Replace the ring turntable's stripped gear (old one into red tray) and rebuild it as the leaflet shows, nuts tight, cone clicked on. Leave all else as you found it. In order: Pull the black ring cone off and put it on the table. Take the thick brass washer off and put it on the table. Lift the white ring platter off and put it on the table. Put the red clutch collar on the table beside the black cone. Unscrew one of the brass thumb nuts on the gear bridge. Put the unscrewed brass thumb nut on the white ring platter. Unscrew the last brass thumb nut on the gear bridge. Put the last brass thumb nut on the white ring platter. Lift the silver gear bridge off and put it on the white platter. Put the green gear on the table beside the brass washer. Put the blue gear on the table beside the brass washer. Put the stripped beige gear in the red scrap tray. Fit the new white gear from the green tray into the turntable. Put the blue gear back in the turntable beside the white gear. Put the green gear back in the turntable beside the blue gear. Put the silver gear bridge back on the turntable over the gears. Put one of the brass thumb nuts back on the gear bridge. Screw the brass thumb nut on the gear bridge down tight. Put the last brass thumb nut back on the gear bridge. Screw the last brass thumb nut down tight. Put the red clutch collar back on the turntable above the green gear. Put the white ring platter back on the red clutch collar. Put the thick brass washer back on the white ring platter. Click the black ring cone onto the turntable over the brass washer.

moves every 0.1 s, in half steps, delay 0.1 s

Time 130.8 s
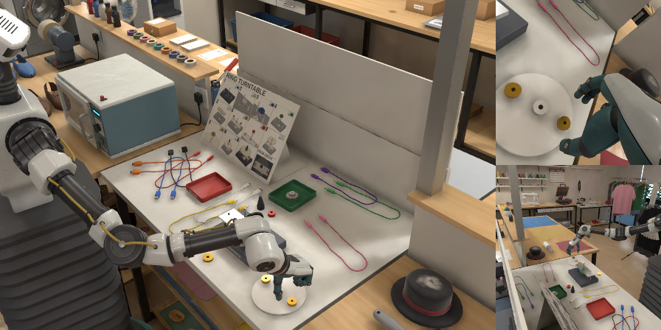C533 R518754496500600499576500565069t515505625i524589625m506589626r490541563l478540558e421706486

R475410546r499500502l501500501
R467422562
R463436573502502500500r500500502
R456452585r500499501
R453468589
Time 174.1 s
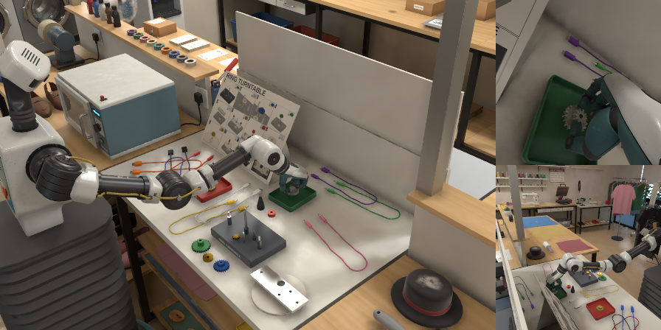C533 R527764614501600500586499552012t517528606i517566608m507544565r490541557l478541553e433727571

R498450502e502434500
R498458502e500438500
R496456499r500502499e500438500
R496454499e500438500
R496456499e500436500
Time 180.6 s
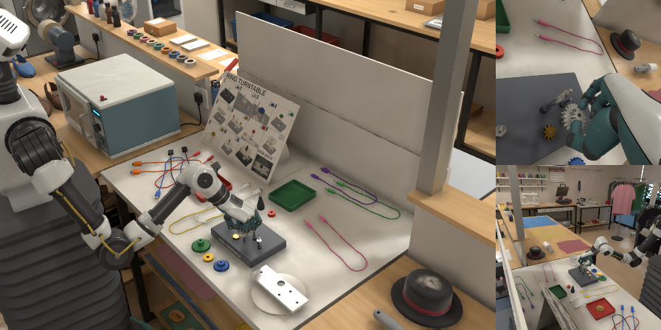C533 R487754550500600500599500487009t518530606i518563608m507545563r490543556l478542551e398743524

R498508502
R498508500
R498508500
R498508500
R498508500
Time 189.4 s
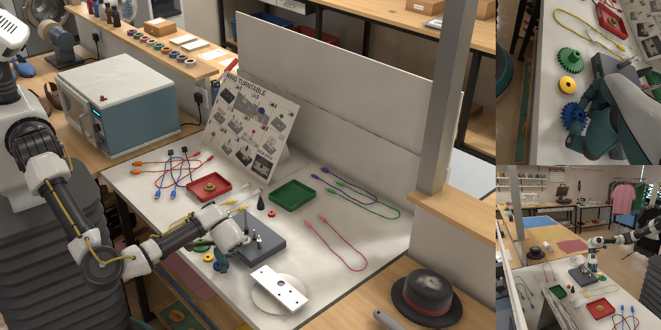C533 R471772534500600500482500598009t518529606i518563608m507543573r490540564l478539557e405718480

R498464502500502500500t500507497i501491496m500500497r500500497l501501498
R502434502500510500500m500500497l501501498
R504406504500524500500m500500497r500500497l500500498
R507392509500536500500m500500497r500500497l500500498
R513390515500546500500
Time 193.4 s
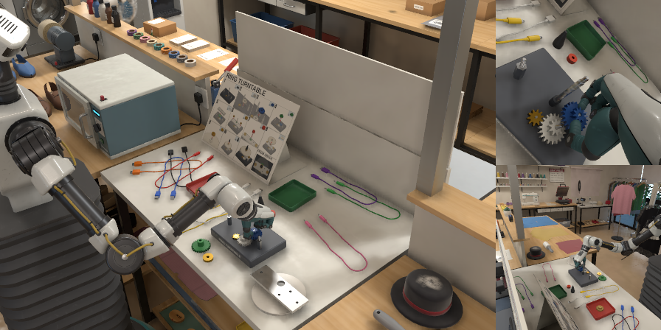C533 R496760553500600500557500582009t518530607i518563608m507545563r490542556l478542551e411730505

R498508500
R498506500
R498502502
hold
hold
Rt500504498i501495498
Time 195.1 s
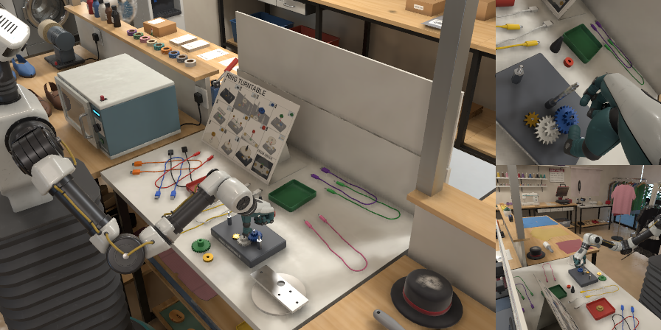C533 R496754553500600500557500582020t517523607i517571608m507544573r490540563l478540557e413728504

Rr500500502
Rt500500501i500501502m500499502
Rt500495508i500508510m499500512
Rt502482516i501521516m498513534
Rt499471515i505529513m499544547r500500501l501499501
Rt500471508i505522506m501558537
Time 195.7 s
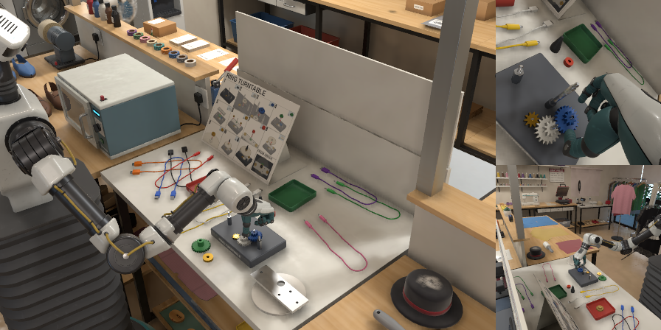C533 R496755553500600500557500582040t518512619i517587623m505548598r490540565l478540559e413728504

Rt498481501i506510501m502548517
Rt498492499i503504499m501526502
Rm500509499
hold
R498488502500502500500t499511501i501490500m500489500
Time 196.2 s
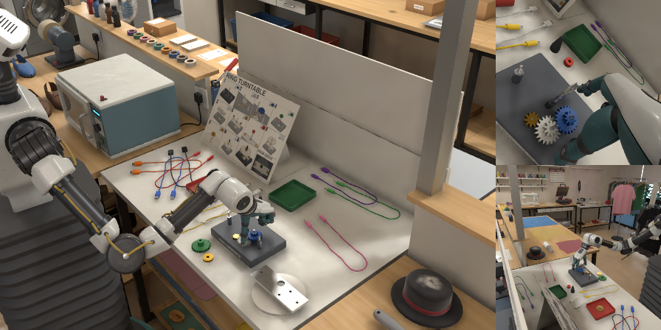C533 R496755553500600500557500582096t516488623i523602625m506606625r490540566l479539560e413728504

R496472502500504500500t500516501m500488500
R492448501500506500500t500514501i500491500m500488500
R482428503500510500500t500511500i500491499m500488500
R468420504500514500500t500513500i500489500m500488500
R450424504500518500500t500513500i500490500m500488500
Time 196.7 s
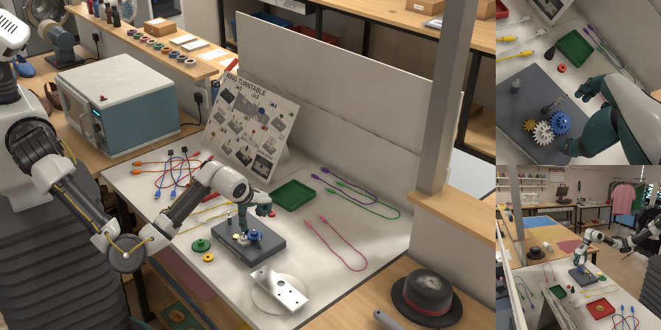C533 R492741554500600500563500578063t515508625i524586625m506587625r490540566l479539560e414725500

R433438505500520500500t500511500i500488500m500488500
R419456506500520500500t500509500i500488500m500488500
R409476508500522502500t500509500i500488500m500488500
R407494510500522502500t500508500i500494500m500495500
R411512510500522502500t500503500i500496500m500496500
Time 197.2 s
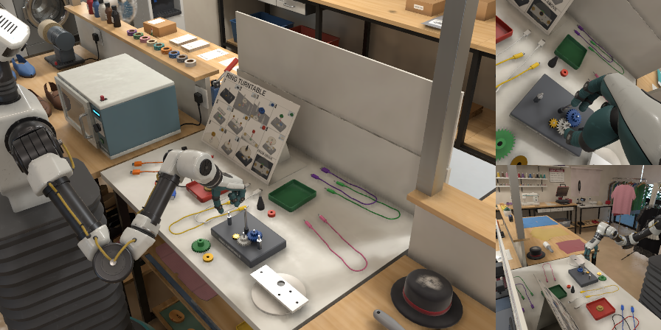C533 R475732555500600500575500566032t515523625i524570626m506570626r490540566l479539560e409723490

R415532510500522500500
R427552509500520500500t500504499i500496499m500496499r500500499l500500499
R443568508500520502500t500501500i500499500m500499500r500501500l500500501
R462578505498518502500t500501500l500500501
R476584504498516502500i500502500
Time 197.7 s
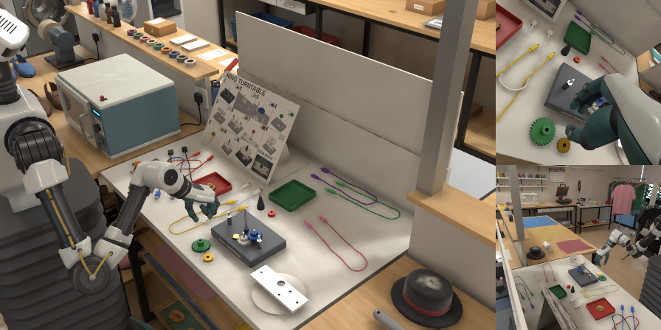C533 R456744556500600501586500550025t515527624i524566625m506567625r490540566l479539560e389738496

R488574503498510500500i500501500
R494558502498506500500l500500499
R498534502500504500500
R498516502
R500502504r500499500
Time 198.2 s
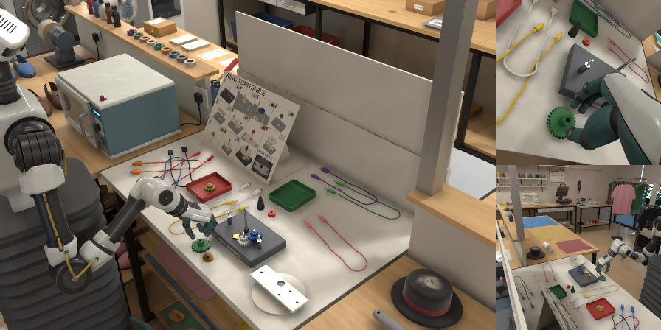C533 R454760556499600500590501544026t515526624i524568626m506567625r490541566l479539559e372747507

hold
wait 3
R500498502
R502498504
hold
hold
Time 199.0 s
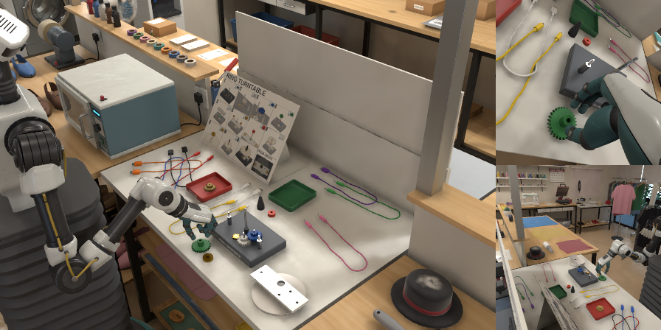C533 R454760556499600500590501544026t515526624i524568626m506567625r490540566l479539559e372747508

hold
R498512502
R496528502498500498500t500505500i500494500m500495500
R496532502
R498524502t500505500i500494500m500495500
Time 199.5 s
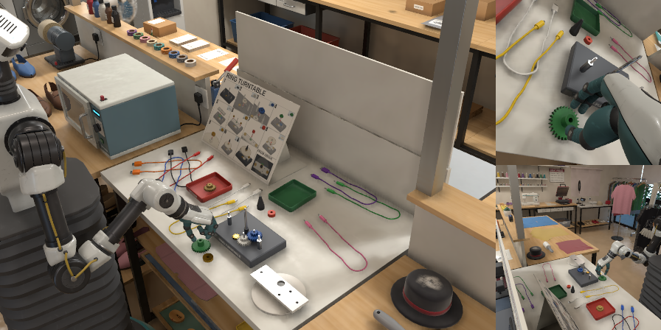C533 R454763557500600500590500544024t515527624i524566626m506566626r490540566l479539559e370747509

R500514502t500504500i500494500m500494500
Rt500504500i500494500m500495500
Rt500501499i500498499m500499499
Rt500507498i499498498m500498498r500501499
Rt501512496i499496498m500496497r500500497l500500498
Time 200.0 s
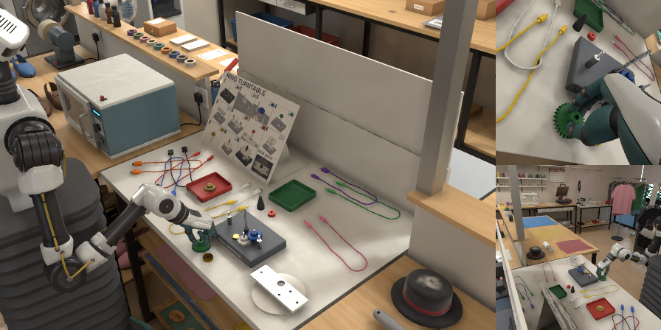C533 R454767557500600500590500544014t515531625i524559626m506560625r490540566l479539559e368748509

Rt501515495i499494498m500494497l501500497
R500498504i499493498r500500497
Rr500500497l501501497
Rr500500497
R500486502r500500497l500500498
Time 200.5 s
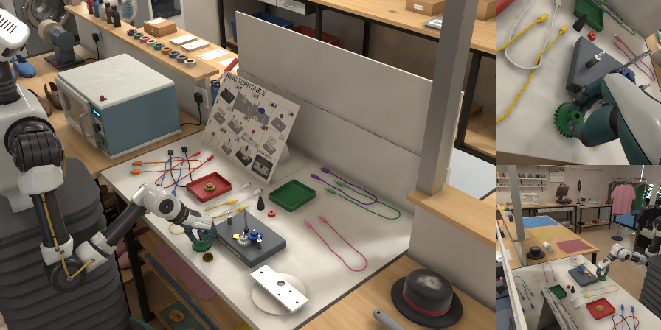C533 R454767557500600500590500544011t515534624i524559625m506560625r490540562l479539556e367748510

R498466502r500500497l500500498
R500438502500496500500
R504414502500492500500t501512497m500493498r500501498l500501498
R512400503500490500500
R518394505500488502500
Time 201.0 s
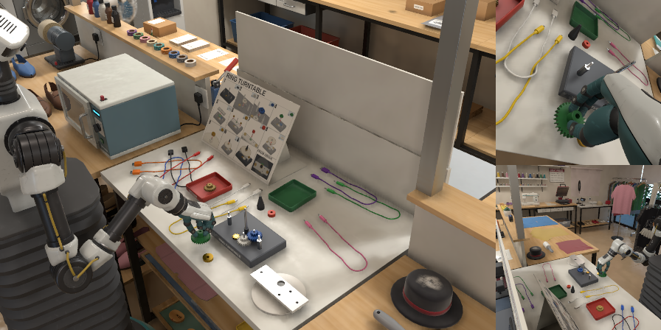C533 R454756557500600500589500546011t515534624i524559625m506560625r490540558l479540553e374746507

R532398508500486502500r499501499l500501499
R547406509500484500500
R567428513500484500500
R585454514500484500500t501513496r500501499
R599478517500486500500
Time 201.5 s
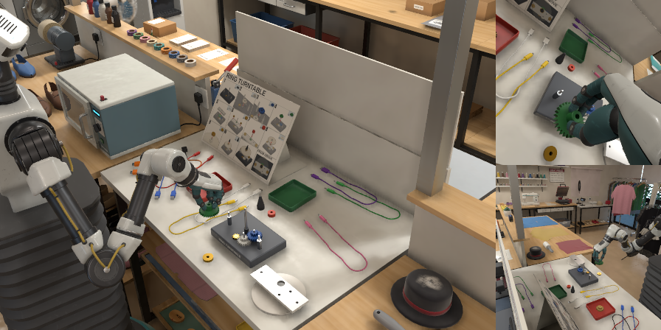C533 R465732558500600500582500557011t516534624i524559625m507560625r490541557l478541551e402734499

R603494517500488500500
R585508514500490500500
R559520510500494498500
R532520504
R510510501500498498500
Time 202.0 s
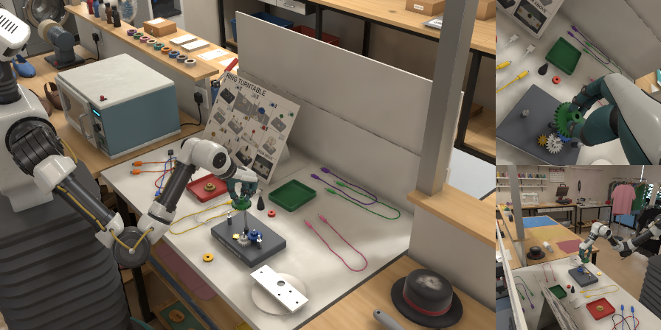C533 R488732561499600500576501565011t516534624i524559625m507560625r490542556l478541551e415730513

hold
R496498502500500498500
hold
hold
hold
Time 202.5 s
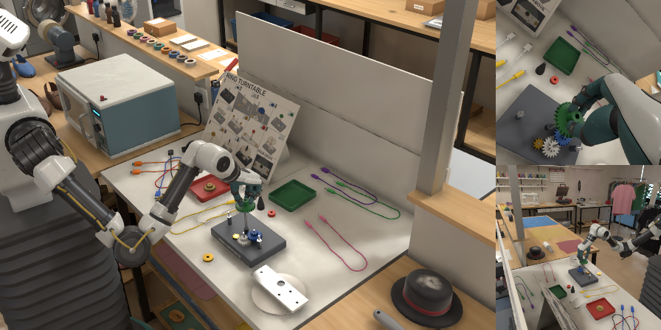C533 R489733561500600500575500566011t516534624i524559625m507560625r490542556l478541551e414730513

hold
hold
R496496500
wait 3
R496498502
R498500502
R498502502
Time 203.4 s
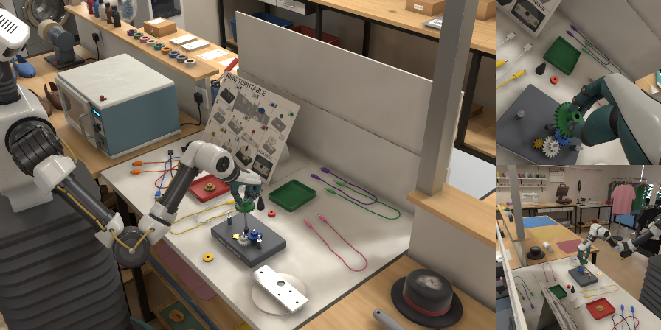C533 R489733561500600500575500566011t516534624i524559625m507560625r490542556l478541551e414730512

R498504500
R498506500
R498508500
R496508502
R496508502
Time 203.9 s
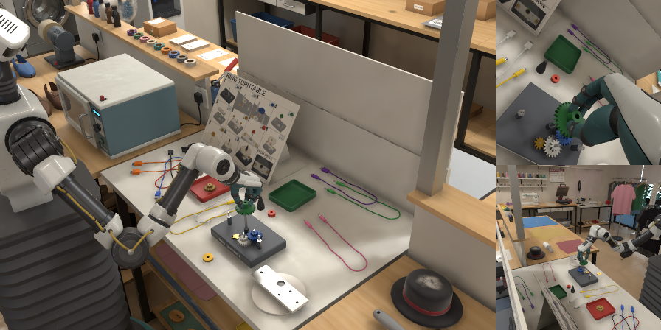C533 R489736561500600500575500566011t516534624i524559625m507560625r490542556l478541551e413731512

R498508502
R498508502
R498508502
R498508502
R498508502
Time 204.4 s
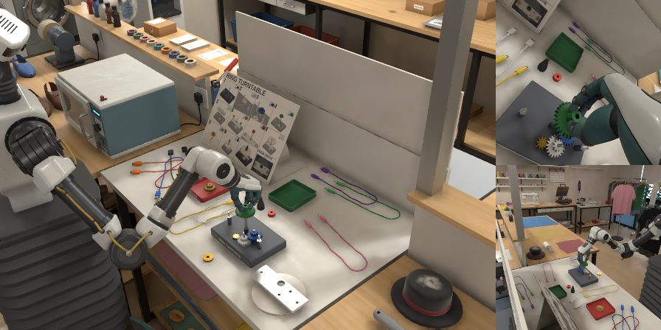C533 R489739561500600500575500566011t516534624i524559625m507560625r490542556l478541551e412732512

R498508500
R498508500
R498508502
R498508502
R498508500
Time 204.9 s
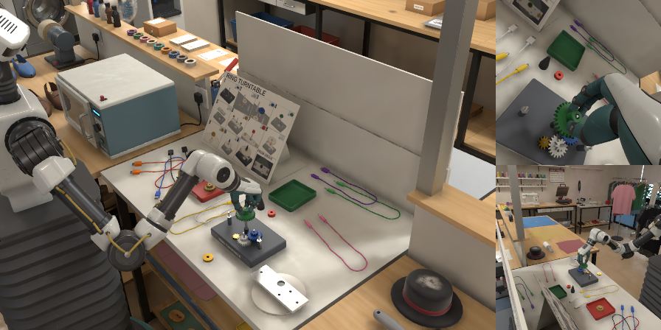C533 R489742561500600500575500566011t516533624i524559625m507560625r490542556l478541551e410733512

R498508500
R498508502
R498508502
R498508502
R498508502
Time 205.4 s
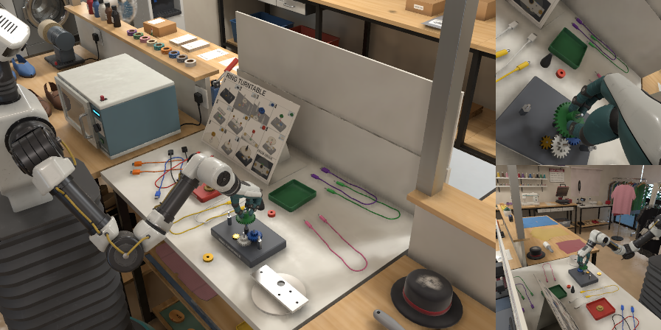C533 R489745561500600500575500566011t516534624i524559625m507560625r490542556l478541551e409734512

R498508502
R498508502
R498508500
R498508500
R498508502
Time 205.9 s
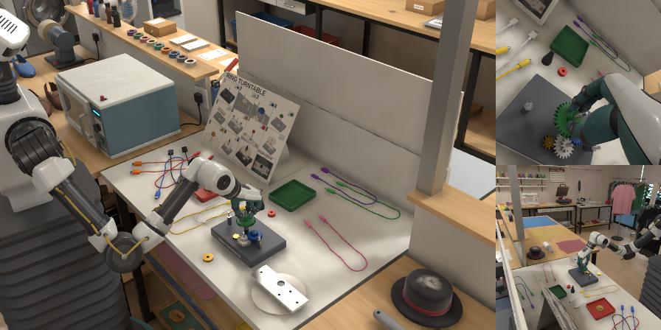C533 R489748561500600500575500566011t516534624i524559625m507560625r490542556l478541551e408735512

R498508502
R498508502
R498506500
R498508500
R498508500
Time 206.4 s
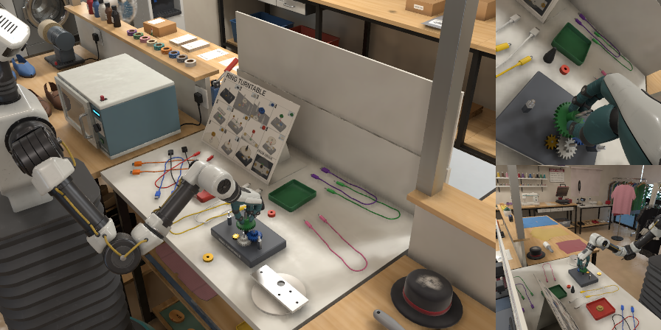C533 R489751561500600500575500566011t516534624i524559625m507560625r490542556l478541551e406736512

R498508502
R498508502
R498508502
R498506500
hold
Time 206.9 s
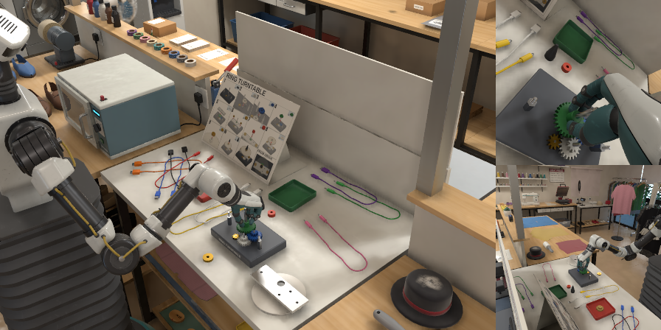C533 R489753561500600500575500566011t516534624i524559625m507560625r490542556l478541551e405737512

hold
Rt500507498i499497499m500497498
R498498502t500499500i500499500m500499500
Rt500498500i500502500m500502500
Rt500496500i500504500m500504500
Rt500494500i500508500m500508500r500499502l500499501
R498496502i499508500m500507500r500497503l500499504
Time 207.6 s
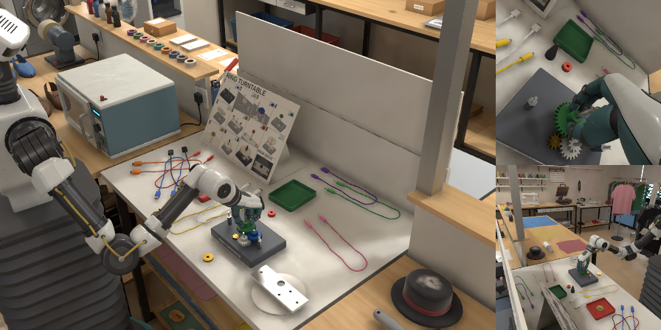C533 R489754561500600500575500566017t516530624i524562625m507563625r490542556l478541551e405737512

Rt499497500i499504500m500504500r500499506l500499503
Rl501499505
R498492502m500499500r500499503l501499504
R498476502r500500502l501499504
R498456500r500500502l500500502
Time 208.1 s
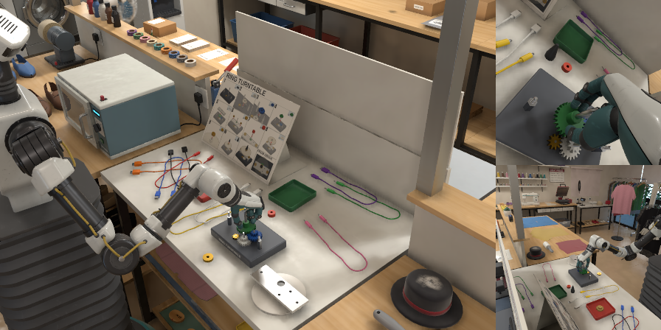C533 R489753561500600500575500566027t515526624i523568625m507568625r490540563l479539558e405737512

R498440500r500500502l500500502
R498430500t500494500i500506500m500506500r500500502l500500501
R500430496t500482500i500518500m500518500
R505434484t500479500i500521500m500521500
R517452455i500515500
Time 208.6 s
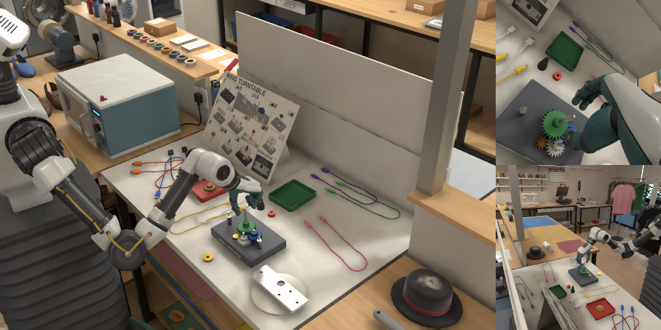C533 R489736559500600500575500566056t515512625i524583626m507583626r490540566l479539560e413730510

R529472424
R537488404500502500500
R537492400
R537494400502502500500
R537498402502502500500
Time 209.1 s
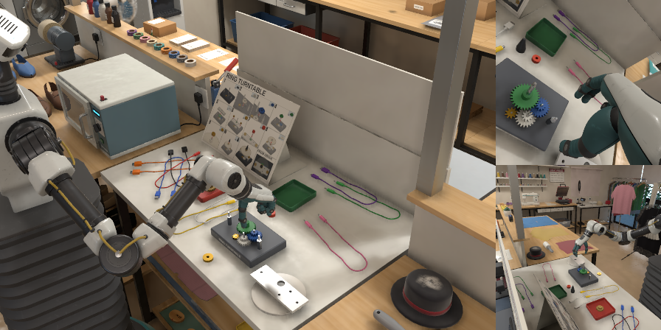C533 R498733539500600500576500565070t515504624i524589626m507589625r490540566l479539560e415716488

R539506404500502500500
R539518406
R534536412500504500500
R530556420
R522574439
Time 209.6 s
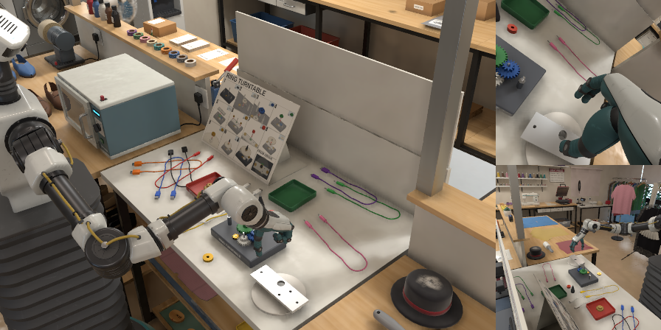C533 R508739514499600500577500563070t515504624i524589626m507589625r490540566l479539560e414701475

R515584461
R507576480498502498500
R500556494
R496528500
R496508502
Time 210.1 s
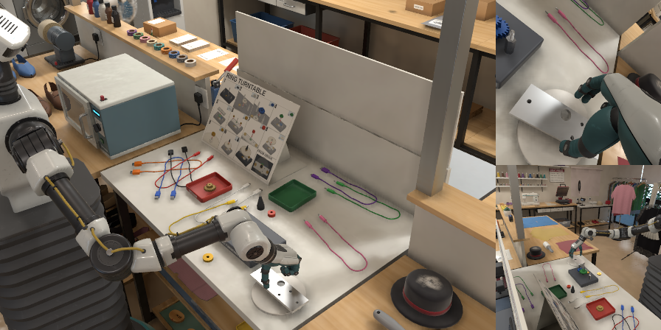C533 R511758506500600500578500562070t515504624i524589626m507589625r490540566l479539560e413709479

R498498502
hold
hold
R498512502
R498526502
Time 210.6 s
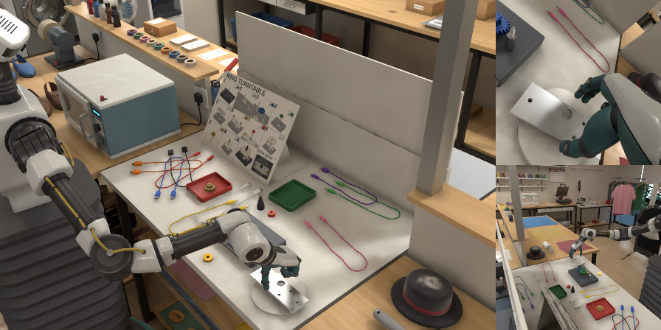C533 R511758506500600500578500562070t515504624i524589626m507589625r490540566l479539560e413709480

R496528502
R498520502
R498512500
R498504500
hold
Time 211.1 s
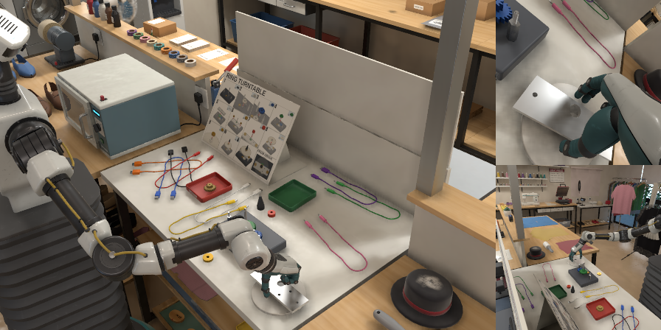C533 R511765506500600500578500562070t515504624i524589626m507589625r490540566l479539560e413713483

hold
Rt500505500i500496500m500495500
hold
Rt500505500i500496500m500495500
Rt500505500i500496500m500495500
Ri500496500m500495500
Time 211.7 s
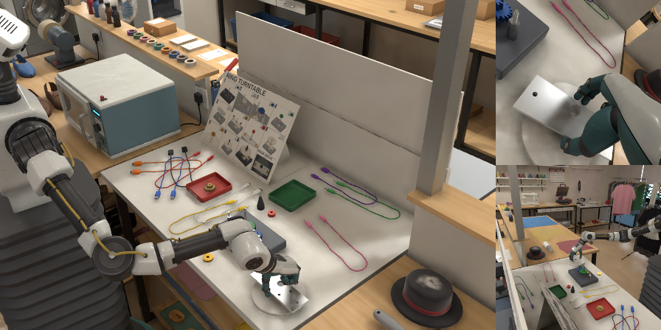C533 R511765506500600500578500562062t515508624i524585626m507584625r490540566l479539560e413713483

Rt500499500i500496500m500495500
Ri500495500m500498500
Ri500495500m499500500
Ri500495500m500501500
Rt500506500i500498499m500497499
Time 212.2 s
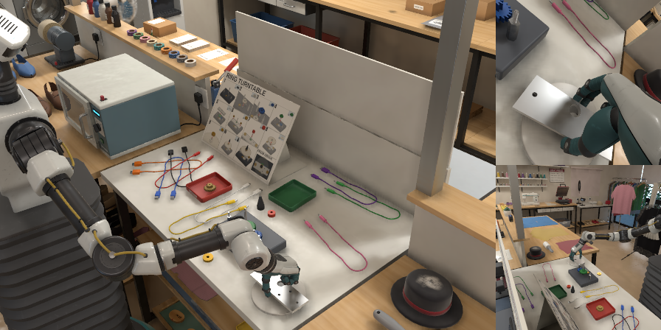C533 R511765506500600500578500562057t515508624i524579626m506581625r490540566l479539560e413713483

Rt501515499i500495499m500493498r500501498l500500498
Rt501523498i499491499m500489498r500500497l501500497
Rt501523497i499489499
Rt501523497i499488498m500488498r500500497l501501497
Ri499488498r500500497
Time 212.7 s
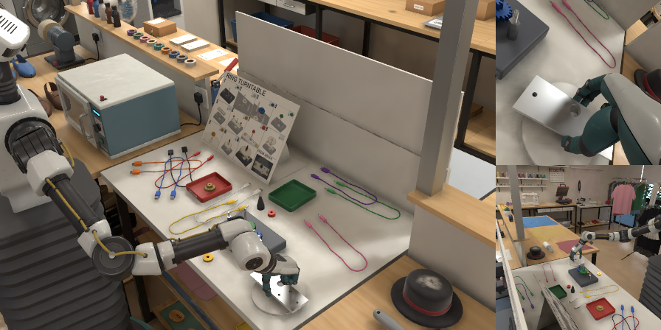C533 R511765506500600500578500562053t515511624i524578625m507579625r490540562l479539556e413713483

Rt502523497l500500498
Rr500500497l500500498
hold
R498484502r500501497l500501498
R498464502
R496436506
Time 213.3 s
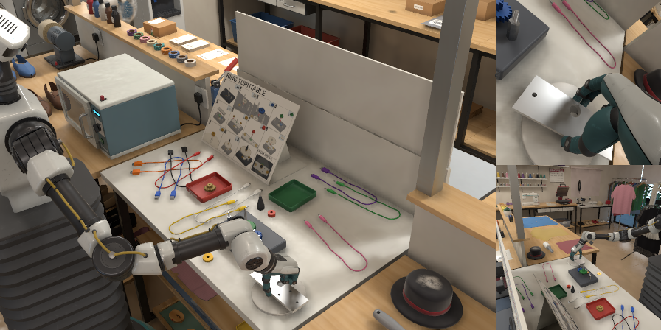C533 R511765506500600500578500562053t515510625i524578625m507578625r490540558l479540553e413713482

R493410510m499489497r499501499l500501498
R486396521
R482398535
R474412554r500501499
R467426572
